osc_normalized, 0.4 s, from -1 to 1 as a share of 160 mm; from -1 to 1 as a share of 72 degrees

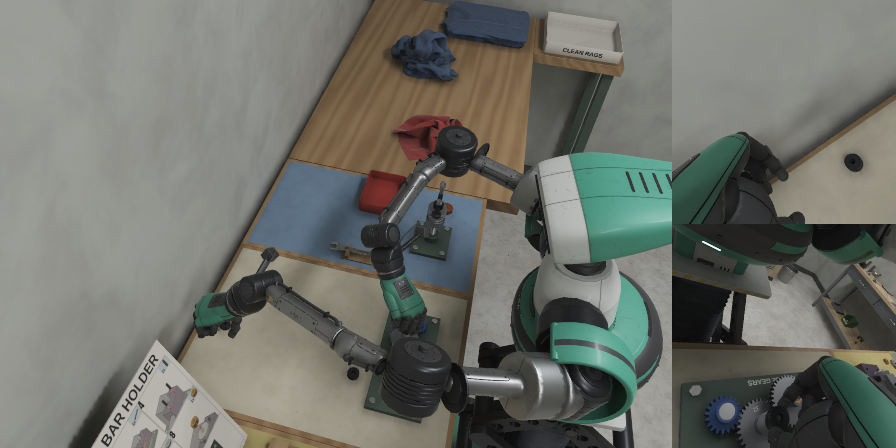R 347 38 74, 0 -2 -100, -75 66 -1, 9, tips 14 31 124, 16 66 126, 7 44 66, -10 40 59, -21 39 54. L 717 186 103, 1 0 -100, -100 -1 -1, 22, tips 15 -21 124, 15 -73 125, 6 -43 74, -10 -41 65, -21 -39 59. Base. Camera 330 856 1142, 16 -70 -70, -96 -26 4

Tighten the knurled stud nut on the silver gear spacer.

[-0.012, 0.001, 0.002, 0.003, -0.002, -0.586, 1.00, 0.000, 0.000, 0.000, 0.000, 0.000, 0.000, 0.000, 0.000, -0.018, 0.000, 0.000, 0.000, -0.002, 0.007, -0.008, 0.000, 0.000, 0.000, 0.000, 0.000, 0.000, 0.54, 0.000, 0.000, 0.000, 0.000, 0.000, 0.000, 0.000, 0.000, 0.000, 0.000, 0.000, 0.000, 0.000, 0.000, 0.000, 0.000, 0.000, 0.000]
